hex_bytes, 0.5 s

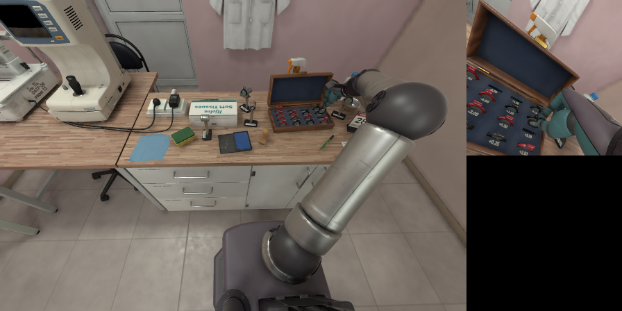R 433 508 654, 0 100 8, 3 -8 100, 0, tips 15 41 124, 16 54 126, 6 44 68, -10 40 61, -21 40 55. Base. Head -3 54. Camera 607, 0 81 58, 100 0 0

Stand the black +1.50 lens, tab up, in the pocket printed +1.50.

A8E9D988580281A803FF38008008008008008008008007F3800800800800800800800800800800800
